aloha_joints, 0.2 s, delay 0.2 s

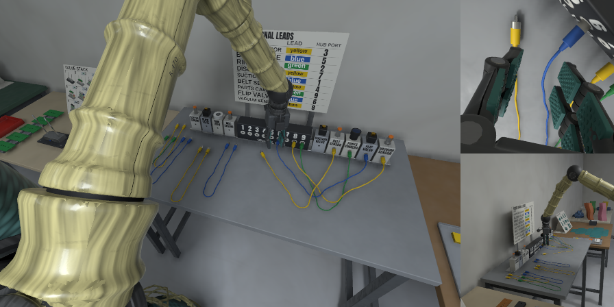R joints 124 -8 -16 93 30 -36 -55, 804 -289 103, 0 0 -100, 46 -89 0, 42. Torso joints 753. Base. Camera 114 -407 722, 64 30 -70, 37 -93 -7
[2.165, -0.135, -0.275, 1.618, 0.529, -0.637, -0.963, 0.38, 0.753, 0.000, 0.000, 0.000]

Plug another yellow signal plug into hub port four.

[2.180, -0.166, -0.239, 1.637, 0.512, -0.627, -0.972, 0.38, 0.753, 0.000, 0.000, 0.000]
